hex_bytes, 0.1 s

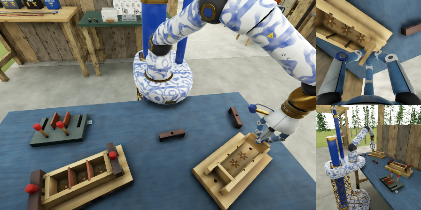R 399 443 270, -4 100 -2, 83 4 56, 6, tips 0 -16 146, 6 6 143, -5 6 143. Base. Camera 570, 3 72 69, 100 -4 0

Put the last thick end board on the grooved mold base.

7FE805853800800800FFF800800800800800800800800800800800800
